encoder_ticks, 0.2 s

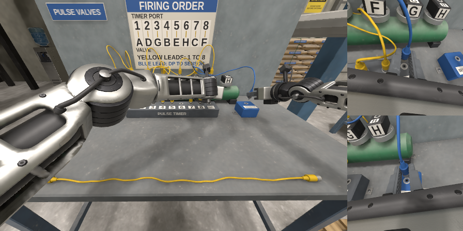R joints 111 59 -121 80 -99 17 24, 674 -369 102, 89 16 -43, 18 -98 0, 16. L joints 103 -17 -118 45 -121 36 75, 678 -166 103, 85 -30 -43, -33 -94 0, 16. Torso joints 284. Base. Head 0 32. Camera 130 0 328, 84 0 -54, 0 -100 0
3312,2716,675,2957,923,2237,2317,16,3225,1857,705,2562,673,2461,2903,16,284,0,0,2048,2049,2416

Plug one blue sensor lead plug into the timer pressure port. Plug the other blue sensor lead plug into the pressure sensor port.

3313,2716,675,2957,925,2239,2314,0,3224,1857,706,2560,676,2461,2899,0,283,0,0,2048,2049,2416
